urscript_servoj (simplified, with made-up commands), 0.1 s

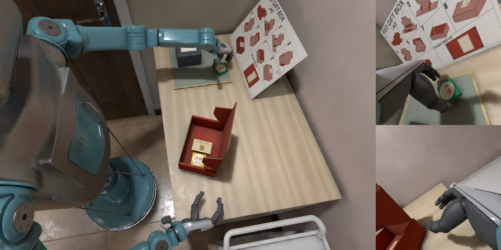R joints 5 39 -27 98 -32 -1 148, 505 -192 893, 44 87 -25, 89 -45 0, 48, tips 15 15 125, 22 78 126, 4 79 126. L joints 58 34 -41 51 27 -59 43, 649 434 878, 0 0 -100, -85 -52 0, 73, tips 15 -3 125, 21 -90 126, 4 -91 125. Torso joints 346. Base. Camera 413 -300 1704, 5 45 -89, 100 -9 1
right: servoj([0.0831, 0.6795, -0.4695, 1.7035, -0.5635, -0.0137, 2.5844])
right: rq_move(127)
right: set_thumb([0.015, 0.015, 0.125])
right: set_index([0.022, 0.078, 0.126])
right: set_middle([0.004, 0.079, 0.126])
left: servoj([1.0055, 0.5896, -0.7232, 0.8904, 0.4713, -1.0294, 0.7493])
left: rq_move(61)
left: set_thumb([0.015, -0.003, 0.125])
left: set_index([0.021, -0.090, 0.126])
left: set_middle([0.004, -0.091, 0.125])
set_torso([0.346])
set_base([0.000, 0.000, 0.0000])

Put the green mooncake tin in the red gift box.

right: servoj([0.0834, 0.6796, -0.4696, 1.7028, -0.5632, -0.0129, 2.5848])
right: set_thumb([0.015, 0.015, 0.124])
right: set_index([0.021, 0.079, 0.126])
right: set_middle([0.004, 0.078, 0.126])
left: servoj([0.9957, 0.5910, -0.7228, 0.8971, 0.4642, -1.0186, 0.7607])
left: set_thumb([0.015, -0.002, 0.125])
